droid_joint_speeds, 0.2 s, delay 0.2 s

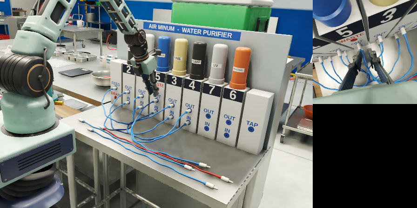R joints -11 31 -8 105 0 19 10, 630 27 172, 43 -4 -90, -8 -100 0, 23. Torso joints 440. Base. Camera -316 -682 563, 76 55 -36, 60 -80 5

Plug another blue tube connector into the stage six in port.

[-0.27, -0.08, -0.55, 0.31, -0.03, -0.10, 0.52, 0.84, 0.000, 0.000, 0.000, 0.00]
